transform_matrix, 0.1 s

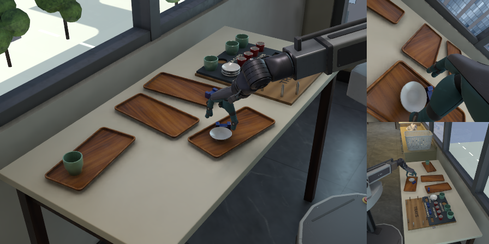R 280 583 901, 1 0 -100, 97 25 1, 86, tips 15 -3 122, 24 98 121, 6 99 123, -9 31 79, -18 33 70. Base. Camera -766 1338 1755, 72 -42 -56, -52 -86 -2
matrix: -0.253 0.967 0.006 0.280 0.967 0.253 0.005 0.583 0.003 0.007 -1.000 0.901; gripper: 0.086; thumb: 0.015 -0.003 0.122; index: 0.024 0.098 0.121; middle: 0.006 0.099 0.123; ring: -0.009 0.031 0.079; little: -0.018 0.033 0.070
base: 0.000 0.000 0.000

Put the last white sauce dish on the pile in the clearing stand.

matrix: -0.254 0.967 0.001 0.280 0.967 0.254 0.006 0.584 0.005 0.003 -1.000 0.893; gripper: 0.087; index: 0.024 0.097 0.121; middle: 0.006 0.098 0.123; ring: -0.009 0.031 0.078; little: -0.018 0.033 0.071
